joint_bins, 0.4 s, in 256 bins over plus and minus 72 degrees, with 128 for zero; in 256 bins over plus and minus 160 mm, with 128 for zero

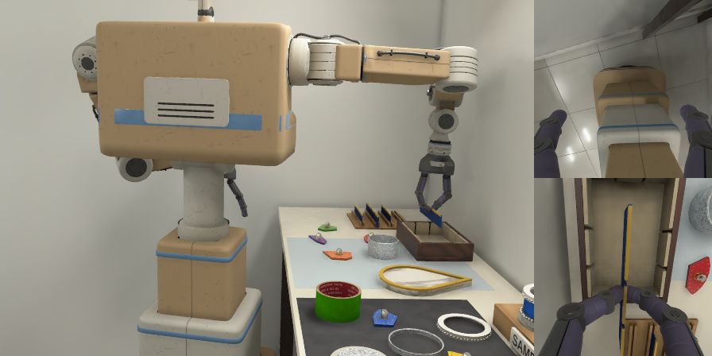R joints 87 85 -104 93 -75 2 -6, 254 -558 94, -4 6 -100, -23 97 6, 0, tips 0 -5 145, 0 8 146. L joints 18 -4 -58 99 32 -115 117, 280 38 37, 0 0 -100, 0 -100 0, 126, tips 0 75 146, 0 -74 147. Torso joints 557. Base. Camera -1252 -414 463, 96 20 -20, 20 -98 2

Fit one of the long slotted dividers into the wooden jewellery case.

124 140 127 132 131 127 119 0 128 128 128 128 128 128 128 128 128 128 128 128 128 255 128 128 128 128 128 128 128 128 128 128
